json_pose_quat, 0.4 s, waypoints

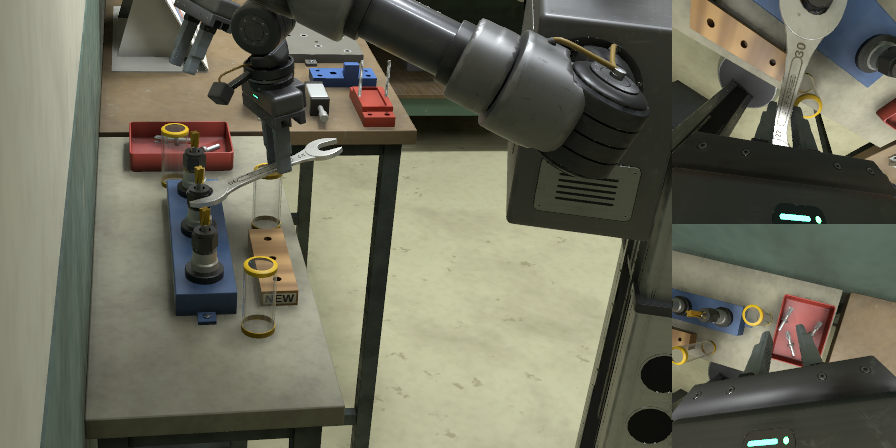R 652 -221 178, 30 30 -90, 71 -71 0, 34. L 453 -12 128, -14 -4 -99, 59 -80 -5, 21. Base. Camera 210 1352 786, 10 -87 -48, -99 -15 7
{"right": {"position": [0.652, -0.221, 0.178], "rotation": [0.083, -0.901, -0.374, -0.202], "gripper": 0.034}, "left": {"position": [0.453, -0.012, 0.128], "rotation": [0.000, -0.947, -0.313, 0.071], "gripper": 0.021}, "base": [0.000, 0.000, 0.000]}

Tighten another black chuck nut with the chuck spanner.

{"right": {"position": [0.652, -0.221, 0.179]}, "left": {"position": [0.432, 0.042, 0.128], "rotation": [0.017, -0.993, -0.097, 0.070], "gripper": 0.000}, "base": [0.000, 0.000, -0.001]}
